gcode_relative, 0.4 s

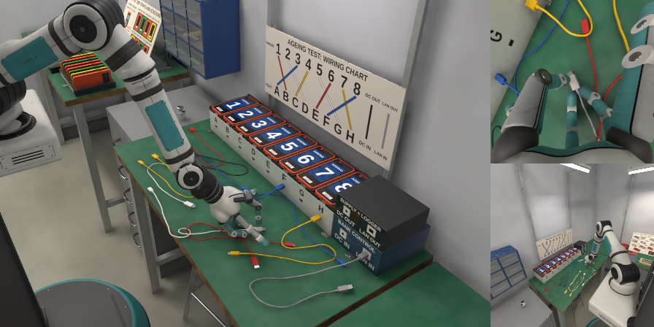R 566 -389 23, 59 -27 -76, -70 32 -64, 23, tips 0 -19 145, 112 -36 130, 12 16 145, -12 16 146, -108 -35 133. Base. Camera 83 -1174 861, 42 71 -57, 86 -51 -1

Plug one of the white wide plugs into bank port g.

G91 G1 X-2.8 Y1.7 Z-3.1 A0.0 B0.0 C0.0 S13.5
M100 (thumb) 0.0 2.3 3.2
M100 (index) 2.6 0.0 -2.5
M100 (middle) -2.2 -2.7 2.3
M100 (ring) 2.8 -3.6 2.5
M100 (little) -2.7 -0.7 -2.0
